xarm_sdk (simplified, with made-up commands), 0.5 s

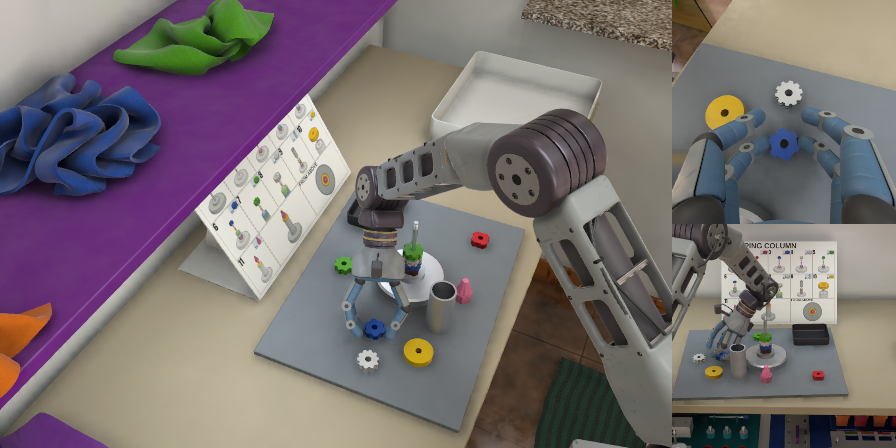R 738 -257 880, -6 61 -79, 99 10 0, 39, tips 18 -28 147, 18 27 147, -18 25 146, -18 -25 146. Base. Camera 669 422 1821, 14 -69 -71, -98 -19 -1
arm.set_servo_cartesian([738.0, -257.0, 880.0, -179.9, -37.9, 95.8])
arm.set_gripper_position(263)
arm.move_thumb(18.3, -27.9, 146.7)
arm.move_index(18.4, 27.2, 146.7)
arm.move_middle(-18.4, 24.6, 146.3)
arm.move_ring(-18.4, -25.1, 146.1)
base.move(0.0, 0.0, 0.0)

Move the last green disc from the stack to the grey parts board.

arm.set_servo_cartesian([737.6, -257.8, 890.3, -179.9, -37.9, 95.8])
arm.set_gripper_position(530)
arm.move_thumb(18.3, -48.2, 146.7)
arm.move_index(18.4, 48.2, 146.7)
arm.move_middle(-18.4, 48.3, 146.6)
arm.move_ring(-18.4, -48.5, 146.5)
base.move(0.0, 0.1, 0.0)
